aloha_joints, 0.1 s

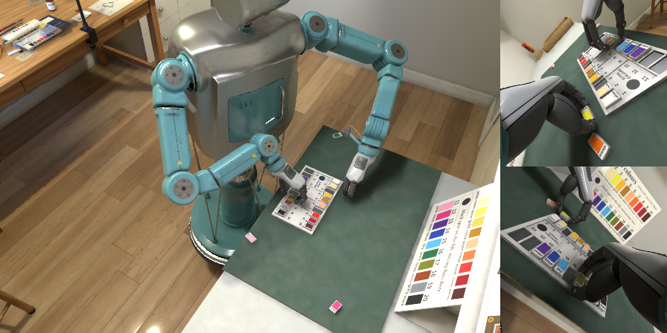R joints 53 23 -89 123 12 -83 69, 352 6 31, 0 0 -100, 89 46 0, 33, tips 15 23 125, 21 71 125, 4 71 125. L joints 60 60 -82 112 67 -37 -7, 427 193 25, 0 0 -100, -53 85 0, 30, tips 15 -24 125, 21 -70 125, 4 -69 126. Torso joints 295. Base. Camera 964 -546 1102, -56 35 -75, 53 85 1
[1.043, 1.050, -1.428, 1.947, 1.171, -0.652, -0.120, 0.32, 0.015, -0.024, 0.125, 0.021, -0.070, 0.125, 0.004, -0.069, 0.126, 0.926, 0.410, -1.552, 2.140, 0.203, -1.452, 1.198, 0.34, 0.015, 0.023, 0.125, 0.021, 0.071, 0.125, 0.004, 0.071, 0.125, 0.295, 0.000, 0.000, 0.000]

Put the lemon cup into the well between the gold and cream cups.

[1.043, 1.050, -1.428, 1.948, 1.171, -0.652, -0.119, 0.13, 0.017, -0.043, 0.120, 0.021, -0.059, 0.123, 0.004, -0.063, 0.124, 0.935, 0.408, -1.540, 2.159, 0.219, -1.473, 1.194, 0.41, 0.015, 0.020, 0.125, 0.021, 0.074, 0.125, 0.004, 0.074, 0.125, 0.295, 0.000, 0.000, 0.000]
